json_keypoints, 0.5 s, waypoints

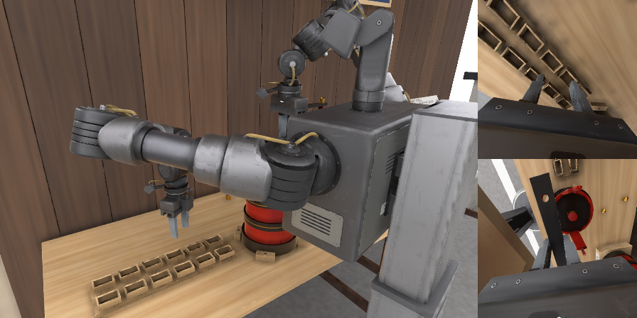R 287 -31 389, 1 -1 -100, 98 -20 1, 25. L 465 246 113, 0 0 -100, 41 -91 0, 50. Base. Camera -227 657 631, 68 -65 -35, -69 -72 0
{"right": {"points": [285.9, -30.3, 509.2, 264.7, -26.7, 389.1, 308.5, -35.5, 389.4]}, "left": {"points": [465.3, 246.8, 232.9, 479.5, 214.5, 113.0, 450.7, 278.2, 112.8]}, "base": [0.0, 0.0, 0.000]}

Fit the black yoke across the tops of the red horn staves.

{"right": {"points": [285.4, -29.3, 504.1, 275.7, -26.7, 384.1, 295.4, -30.3, 384.1]}, "left": {"points": [466.0, 245.3, 233.1, 480.2, 213.2, 113.1, 451.3, 276.9, 113.0]}, "base": [0.1, 0.0, 0.000]}
